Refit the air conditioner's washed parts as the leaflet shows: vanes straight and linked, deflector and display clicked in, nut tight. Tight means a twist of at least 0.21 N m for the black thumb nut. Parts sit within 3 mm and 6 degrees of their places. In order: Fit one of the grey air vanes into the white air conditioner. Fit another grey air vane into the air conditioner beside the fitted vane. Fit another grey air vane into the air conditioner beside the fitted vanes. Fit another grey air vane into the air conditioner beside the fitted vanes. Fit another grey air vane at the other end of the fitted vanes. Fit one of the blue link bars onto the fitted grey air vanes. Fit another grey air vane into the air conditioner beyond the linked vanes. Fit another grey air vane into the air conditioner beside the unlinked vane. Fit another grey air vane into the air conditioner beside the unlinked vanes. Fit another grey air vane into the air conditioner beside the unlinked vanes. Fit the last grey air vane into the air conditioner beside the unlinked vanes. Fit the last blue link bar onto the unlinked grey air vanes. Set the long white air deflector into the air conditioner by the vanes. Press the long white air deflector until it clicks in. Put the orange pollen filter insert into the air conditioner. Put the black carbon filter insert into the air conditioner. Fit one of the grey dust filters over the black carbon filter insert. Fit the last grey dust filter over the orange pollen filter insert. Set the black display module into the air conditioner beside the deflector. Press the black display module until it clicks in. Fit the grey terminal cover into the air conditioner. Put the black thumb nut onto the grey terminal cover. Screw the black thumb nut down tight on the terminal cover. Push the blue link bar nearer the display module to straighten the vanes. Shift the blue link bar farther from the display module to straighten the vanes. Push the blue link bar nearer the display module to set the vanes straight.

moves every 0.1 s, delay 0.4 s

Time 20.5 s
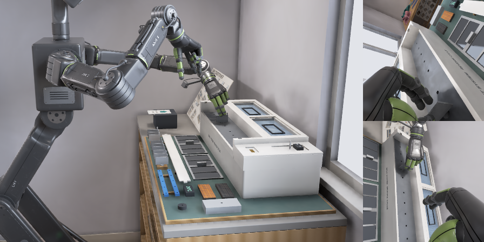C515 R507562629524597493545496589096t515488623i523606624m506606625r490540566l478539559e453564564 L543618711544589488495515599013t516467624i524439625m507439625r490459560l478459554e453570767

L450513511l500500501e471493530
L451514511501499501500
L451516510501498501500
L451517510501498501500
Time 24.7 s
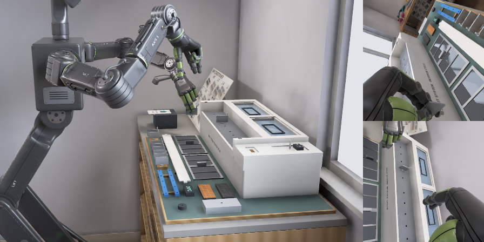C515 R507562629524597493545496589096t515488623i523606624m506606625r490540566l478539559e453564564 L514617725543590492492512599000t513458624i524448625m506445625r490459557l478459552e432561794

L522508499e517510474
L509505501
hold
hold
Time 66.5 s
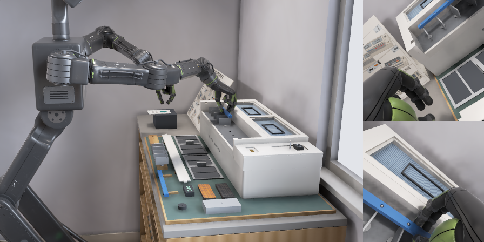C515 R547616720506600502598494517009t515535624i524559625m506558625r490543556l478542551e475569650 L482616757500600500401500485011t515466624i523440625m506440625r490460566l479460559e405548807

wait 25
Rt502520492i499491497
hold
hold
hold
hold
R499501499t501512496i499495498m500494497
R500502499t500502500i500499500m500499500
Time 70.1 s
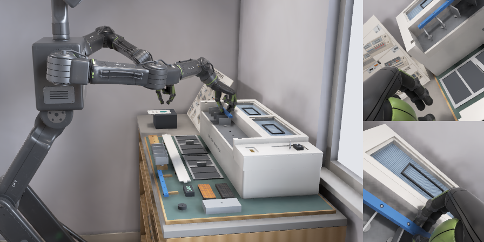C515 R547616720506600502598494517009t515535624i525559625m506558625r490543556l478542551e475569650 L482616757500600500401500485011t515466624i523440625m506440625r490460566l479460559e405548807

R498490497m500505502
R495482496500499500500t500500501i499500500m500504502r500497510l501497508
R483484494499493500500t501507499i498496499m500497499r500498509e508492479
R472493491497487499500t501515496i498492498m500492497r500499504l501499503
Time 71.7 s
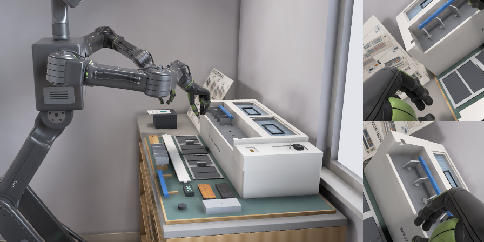C515 R519616711515599495575492565013t515533625i523561625m506561625r490540566l479539560e480570620 L482616757500600500401500485011t515466624i523440625m506440625r490460566l479460559e405548807

R471511490498483496500e496501482
R471511491498482496500e496502484
R471513490498482496500e496502484
R471513490499482496500
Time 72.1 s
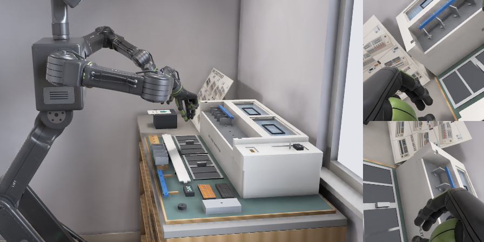C515 R505622707523597496551491586013t515533625i524561625m506561625r490540566l479539560e478572610 L482616757500600500401500485011t515466624i523440625m506440625r490460566l479460559e405548807

R472513490500482495500
R472514490500483495500
R473516490500483496500
R476516491500483496500
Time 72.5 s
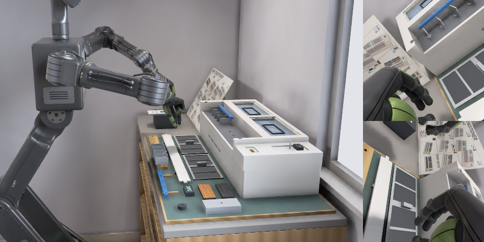C515 R493627703531595501525491596013t515533625i524561625m506561625r490540566l479539560e476573603 L482617757500600500401500485011t515466624i523440625m506440625r490460566l479460559e405548807

R480517492500487497500
R485516494500493498500
R491510497500497499500
hold
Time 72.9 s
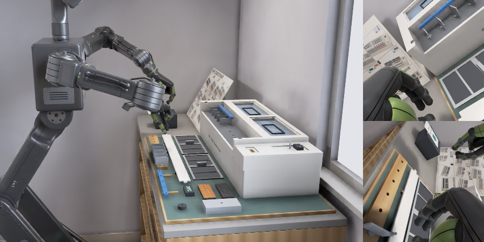C515 R481633699537593509498490600013t515533625i524561625m506561625r490540566l479539560e474576596 L482616757500600500401500485011t515466624i523440625m506440625r490460566l479460559e405548807

R499500499
hold
R499500499
R499506499
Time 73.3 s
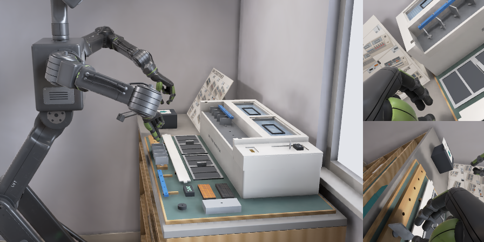C515 R475640697538591514485491598013t515533625i524561625m506561625r490540566l479539560e472580593 L482616757500600500401500485011t515466624i523440625m506440625r490460566l479460559e405548807

R499513500t500506500i500495500m500495500
R499516500
R499515500t500506500i500494500m500495500
R499509499t500505500i500494500m500495500
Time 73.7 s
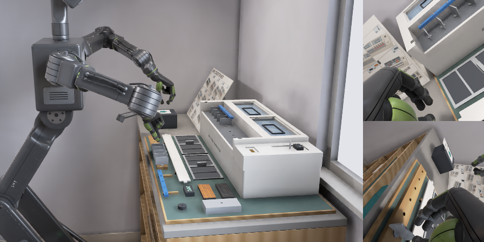C515 R475640697538591514485491598013t515533625i524561625m506561625r490540566l479539560e472580593 L482616757500600500401500485011t515466624i523440625m506440625r490460566l479460559e405548807

Rt500505500i500494500m500495500
Rt501509497i499495498m500496498
R500498498t504527488i497487494m499489493r500500498l500500498
R500490499t507541475i495480489m498481488r500500497l501500497
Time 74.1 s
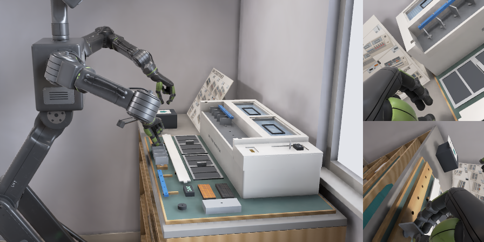C515 R475647698538591514485491598003t515538625i524556626m506556625r490540566l479539560e470584594 L482616757500600500401500485011t515466624i523440625m506440625r490460566l479460559e405548807

R501479499t508544471i494478488m498479486r500500497
R509468497500499500500i493476487m498477486r500500497l501501497e508468498
R520461494r500500497
R530463491500499500500r500500497l500500498
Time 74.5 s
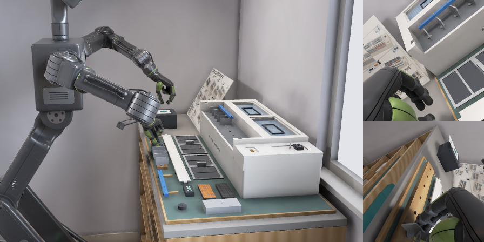C515 R475647698538591514485491598000t515541625i524553626m506554625r490540565l479539559e470585594 L482616757500600500401500485011t515466624i523440625m506440625r490460566l479460559e405548807

R538468489i493476487m498477485r500500497l500500498
R543472488500499500500
R545476487r500501498l500501498
R547479486500499500500
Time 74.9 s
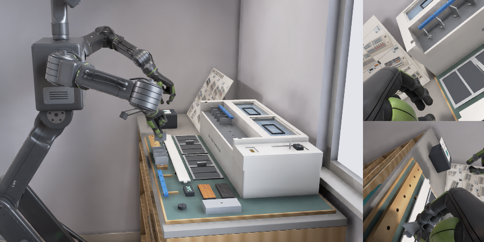C515 R479635697538591515484491598000t515542624i524553626m506554625r490540561l479540555e473573593 L482616757500600500401501485011t515466624i523440625m506440625r490460566l479460559e405548807

R547481487
R548483487r499501499l500501499
R547486486500499500500
R547488486
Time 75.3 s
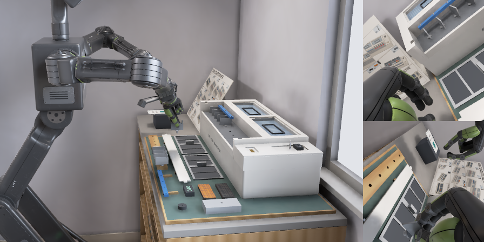C515 R498623692538591515483491598000t515542624i524553626m506554625r490540558l479540553e473554591 L482616757500600500401500485011t515466624i523440625m506440625r490460566l479460559e405548807

R548490486500498499500r500501499
R548494487
R546498487e509513524
R535503490e508510524
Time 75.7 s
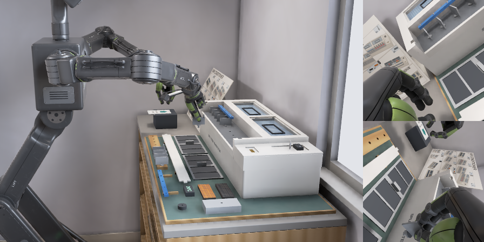C515 R519616687538591515482491598000t515542624i524553626m506554625r490541557l478541552e473555591 L482616757500600500401500485011t515466624i523440625m506440625r490460566l479460559e405548807

R522507493500499499500e506510519
R510505496e503506511
L498500499500499500500
R500496499500501499500
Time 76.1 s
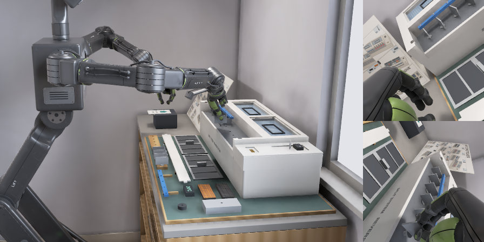C515 R541614682538591516480491598000t515542624i524553626m506554625r490542556l478542551e476562599 L482616757500600500401500485011t515466624i523440625m506440625r490460566l479460559e405549807

R499500498
hold
R499499499501501500500
R500498499502502501500
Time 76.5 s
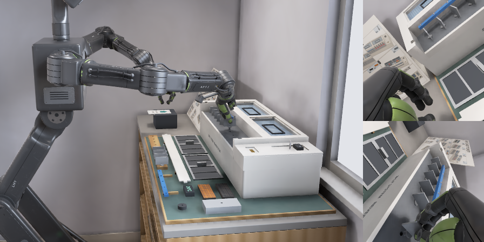C515 R547616680538591517479491597000t515542624i524553626m506554625r490542556l478542551e478565603 L482616757500600500401500485011t515466624i523440625m506440625r490460566l479460559e405548807

R500499499502503501500
R500501499502503500500
R499501499
R499499499501500500500
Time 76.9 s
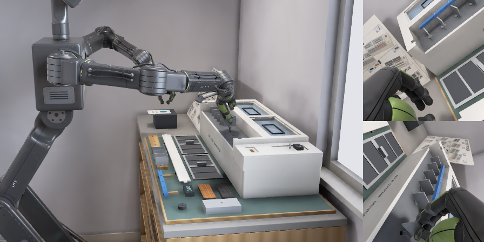C515 R547616680538591517480491598000t515542624i524553626m506554625r490542556l478542551e477565603 L482616757501600500401501484011t515466624i523440625m506440625r490460566l479460559e405548807

hold
hold
hold
hold
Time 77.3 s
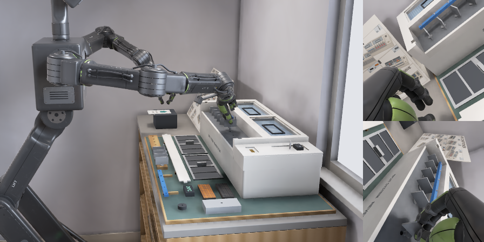C515 R548617680538591518483488598000t515542624i524553626m506554625r490542556l478542551e477566602 L482616757501600500401501484011t515466624i523440625m506440625r490460566l479460559e405548807

hold
R498500500
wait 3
R499501499501501500500
R499504498
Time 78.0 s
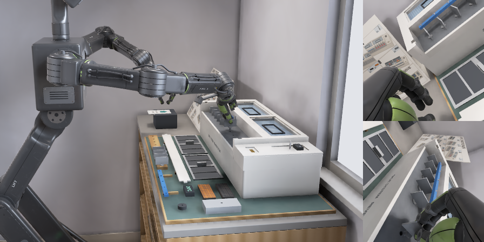C515 R548617680538591518483487598000t515542624i524553626m506554625r490542556l478542551e477566602 L482616757501600500401501484011t515466624i523440625m506440625r490460566l479460559e405548807

R499506498501501500500t508542473i493475486r500501499l500500499
R499505499
R499503499
hold
hold
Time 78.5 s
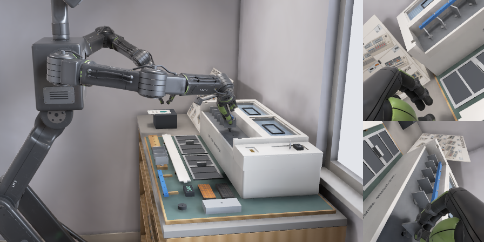C515 R547618680538591519484487598000t515542624i524553626m506554625r490542556l478542551e477567602 L482616757501600500401501484011t515466624i523440625m506440625r490460566l479460559e405548807

hold
R499501499t504524489i496487494m499487493
R499502499t500501500i500499500m500499500
Rt500498500i500502500m500502500
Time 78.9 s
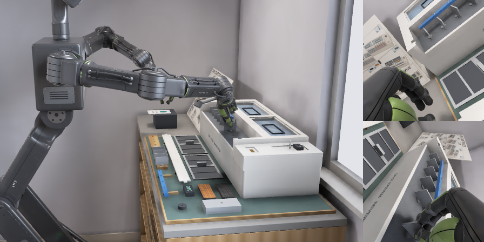C515 R548620680538590519485486598000t515542624i524553626m506554625r490543556l478542551e477568602 L482616757501600500401501484011t515466624i523440625m506440625r490460566l479460559e405548807

R498500500t500497500i501504500m500504500
Rt500493499i500508499m500508499r500499502l500499501
R499498499t500492499r500498506l501498505
R499489499t500495500i500503500m500502500r500499504l501499504
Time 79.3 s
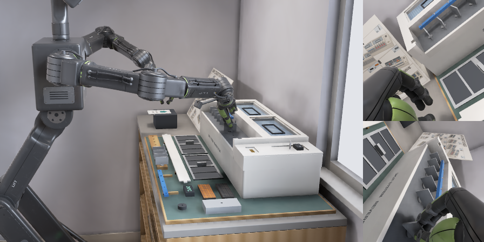C515 R548621680538591519485486598000t515540625i524554626m506555626r490543556l478542551e477569602 L482616757501600500401501484011t515466624i523440625m506440625r490460566l479460559e405548807

R497480499r500497504l501498504
R485479500m500499500r500499505l500499504
R471483503e495483481
R459494504r500501503l500501503e492483476
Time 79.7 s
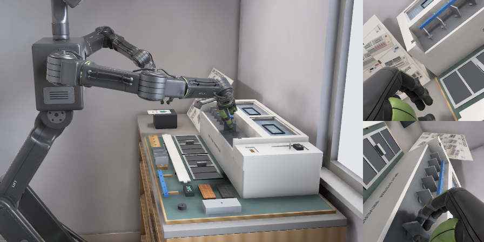C515 R547620680538591519485486598014t515533624i524562625m506562625r490541559l478540554e477569602 L482616757501600500401501484011t515466624i523440625m506440625r490460566l479460559e405548807

R452503504499500500500r500500502l501500502
R450512504
R452511506
R451515506e495483492
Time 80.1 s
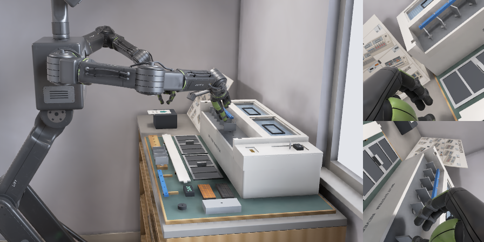C515 R539613681539590519485486598014t515532624i524561626m506561625r490540565l478539558e475563596 L482616757501600500401501484011t515466624i523440625m506440625r490460566l479460559e405548807

R452515505499500500500e497479497
R455516504e499484501
R457516505499500501500e499504497
R456518505e498526492
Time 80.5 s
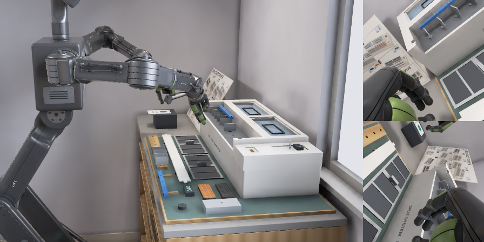C515 R518618683539591518485488598014t515532624i524561626m506561625r490540566l479539560e472557587 L482616757501600500401501484011t515466624i523440625m506440625r490460566l479460559e405548807

R455521504e497538492 Le501500500
R457522504499500500500e496540494
R459524504e496539499
R468523504
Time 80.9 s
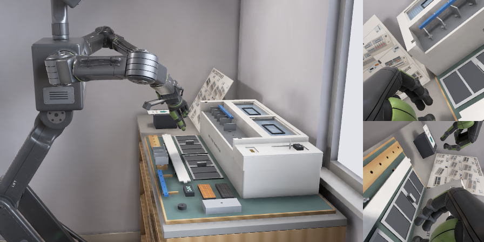C515 R498625685538591516484489598014t515532624i524561626m506561625r490540566l479539560e471552586 L482617757501600500401501484011t515466624i523440625m506440625r490460566l479460559e405548807

R479519503
R489513501
hold
hold
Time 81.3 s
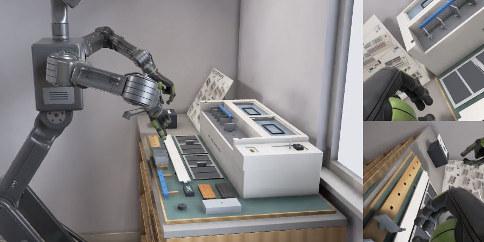C515 R480636687538591515485490598014t515532624i524561626m506561625r490540566l479539560e469569583 L482616757501600500401501484011t515466624i523440625m506440625r490460566l479460559e405549807

hold
hold
hold
hold
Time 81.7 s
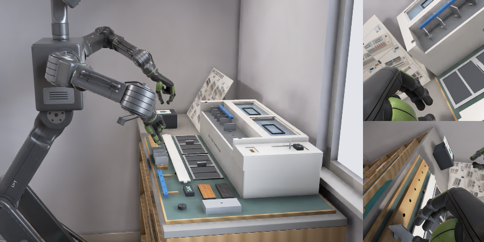C515 R477640688538591515485490598014t515532624i524561626m506561625r490540566l479539560e468577584 L482616757501600500401501484011t515466624i523440625m506440625r490460566l479460559e405548807

R500500499
hold
hold
R499499499
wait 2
Re495511498
Re491520496
Re489524496
Re488525497
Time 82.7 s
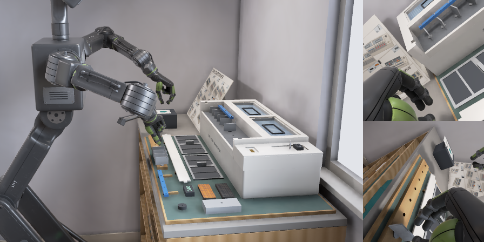C515 R477641687538591515485490598014t515532624i524561626m506561625r490540566l479539560e468576584 L482616757501600500401501484011t515466624i523440625m506440625r490460566l479460559e405548807

Re487525498
R499499500e487525499
Re488522500
hold
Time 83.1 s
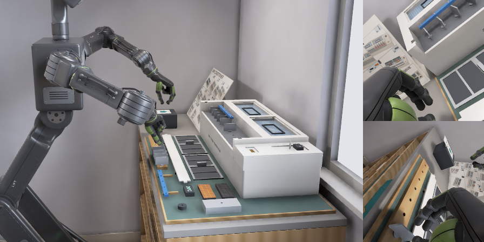C515 R477641687538591515485490598014t515532624i524561626m506561625r490540566l479539560e465583582 L482616757501600500401501484011t515466624i523440625m506440625r490460566l479460559e405548807

R499499499
hold
hold
R498506499499500499500
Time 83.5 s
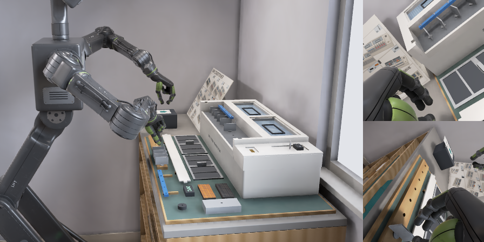C515 R477641687538591515485490598014t515532624i524561626m506561625r490540566l479539560e459594581 L482616757501600500401501484011t515466624i523440625m506440625r490460566l479460559e405548807

R498512499t500505500i500495500m500495500
R498515499
R499514499i500494500m500495500
R499508499t500504500i500494500m500495500
R499502499t500504500i500494500m500495500
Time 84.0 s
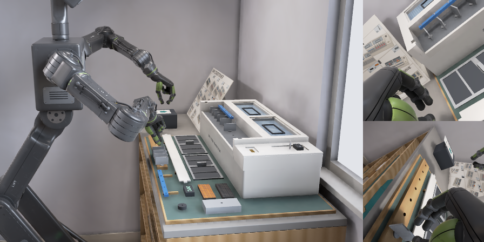C515 R477642687539591514485491598014t515532624i524561626m506561625r490540566l479539560e458595581 L482616757501600500401501484011t515466624i523440625m506440625r490460566l479460559e405548807

Rt500504500m500495500
R499497499t502516494i497491496m499493496r500500499l500501499
R500489499t505533482i495483491m499486490r500500497l500500497
R502479499t508544471i493478487m498480486
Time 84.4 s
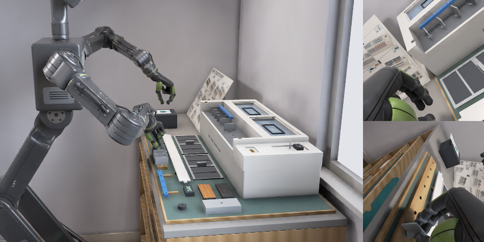C515 R477648687539591514485491598002t515538624i524554626m506555625r490540566l479539560e457598582 L482616757501600500401501484011t515466624i523440625m506440625r490460566l479460559e405548807

R510468496i495476487r500500497l501500497
R520462494t508540474i496474486r500500497l501501497
R531463490501500500500t506540474m499480487r500500497
R539468488r500500497l500500498
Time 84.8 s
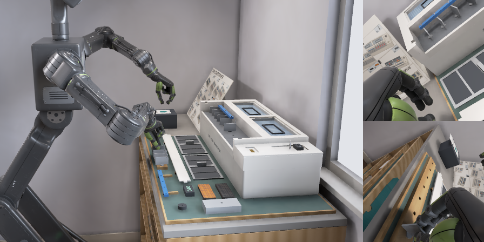C515 R477646687539591514485491598000t514540624i522552626m504552625r490540565l479539559e457597582 L482616757501600500401501484011t515466624i523440625m506440625r490460566l479460559e405548807

R544473487501500500500r500500497l500500498
R546476486501500500500
R547479486
R547482486501500500500r500501498l500501498
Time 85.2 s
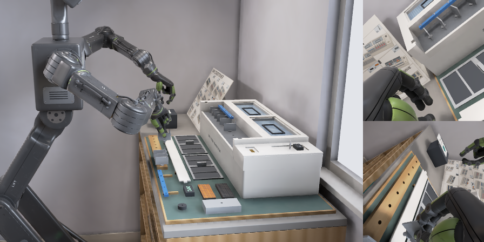C515 R485631685539591515485491598000t515542623i524553626m506553625r490540561l479540555e461587579 L482616757501600500401501484011t515466624i523440625m506440625r490460566l479460559e405548807

R547485486
R548486485501500500500
R549488485501500500500r499502499l500501499
R549490485501500500500
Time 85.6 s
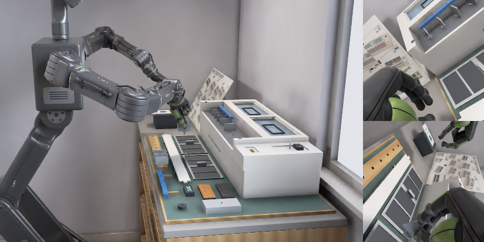C515 R503622680539591516484490598000t515542623i524553626m506553625r490540558l479540553e464578579 L482616757501600500401501484011t515466624i523440625m506440625r490460566l479460559e405548807

R549494485501500500500
R547498485
R535504489
R523507493
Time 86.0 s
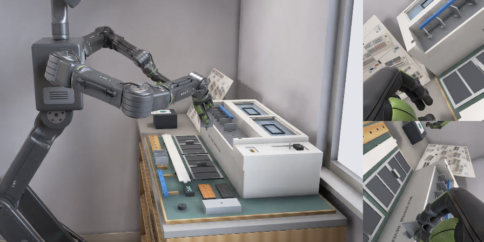C515 R527615674538591517484488598000t515542623i524553626m506553625r490541556l478541551e468577584 L482616757501600500401501484011t515466624i523440625m506440625r490460566l479460559e405548807

R511506495
hold
hold
hold
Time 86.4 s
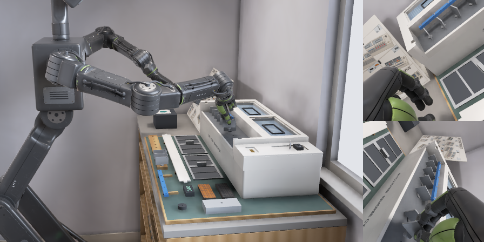C515 R547615669537591519484486598000t515542623i524553626m506553625r490542556l478542551e473577595 L482616757501600500401501484011t515466624i523440625m506440625r490460566l479460559e405548807

R499498499501498499500
R499497500502496499500
R499498500502495500500
R499500500502495500500
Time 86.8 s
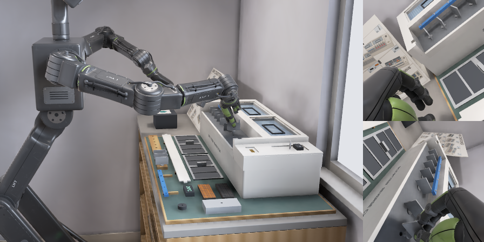C515 R550617668538591518484487598000t515542623i524553626m506553625r490542556l478542551e474578598 L482616757501600500401501484011t515466624i523440625m506440625r490460566l479460559e405548807

hold
hold
Rt505540475r500501500
hold
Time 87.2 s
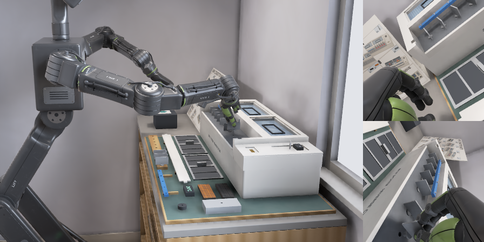C515 R550616668537590522479485597000t515542623i524553626m506553625r490542556l478542551e474578599 L482616757501600500401501484011t515466624i523440625m506440625r490460566l479460559e405548807

hold
R499502498499499500500
R499506498
R499507499
R499506500
hold
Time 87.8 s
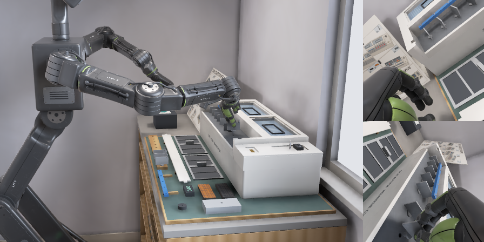C515 R550616668537590524477484596000t515542623i524553626m506553625r490543556l478542551e474579600 L482616757501600500401501484011t515466624i523440625m506440625r490460566l479460559e405548807

R499500499
hold
hold
hold
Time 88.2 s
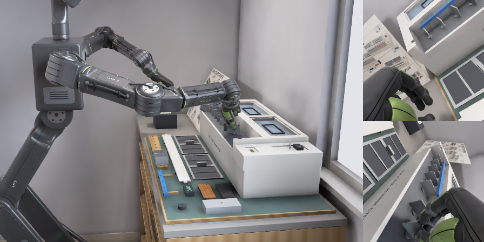C515 R550620668537590523476485596000t515542623i524553626m506553625r490543556l478542551e474580600 L482616757501600500401501484011t515466624i523440625m506440625r490460566l479460559e405548807

hold
hold
R498499500
hold
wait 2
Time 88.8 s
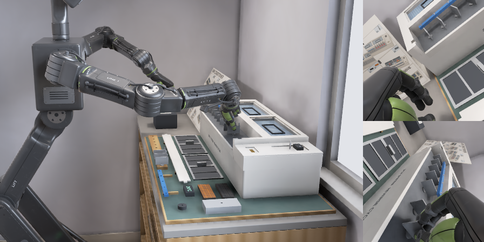C515 R550620668537590523476485596000t515542623i524553626m506553625r490543556l478542551e474580601 L482616757501600500401501484011t515466624i523440625m506440625r490460566l479460559e405548807

R498500499t501522490i496487494m499489494
R498502499t501500500i500499500m500499500
Rt500498500i500502500m500502500e501498501
Rt500497500i501504500m500504500
Rt500495499i500508499m500506499r500499502l500499501
